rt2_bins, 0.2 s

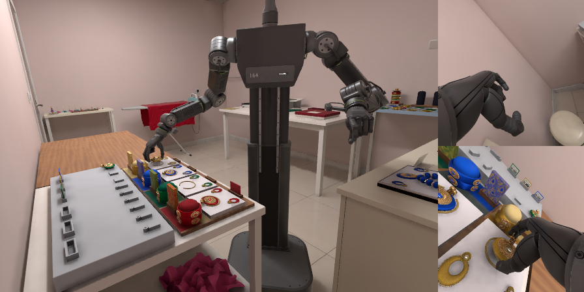R 120 -549 15, 0 1 -100, 75 -66 0, 57, tips 13 5 104, 20 74 105, 5 75 105, -8 34 53, -18 33 48. L 454 231 184, 37 -6 -93, -91 16 -37, 32, tips 13 -9 91, 13 -70 92, 6 -37 62, -8 -34 55, -18 -33 49. Base. Camera 1180 -4 378, -94 -20 -27, -19 98 -5

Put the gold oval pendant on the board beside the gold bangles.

0 129 128 128 128 128 128 121 128 128 128 128 128 128 128 128 128 128 128 128 128 128 128 128 128 128 128 128 128 156 128 128 128 128 128 128 128 128 128 128 128 128 128 128 128 128 128 128
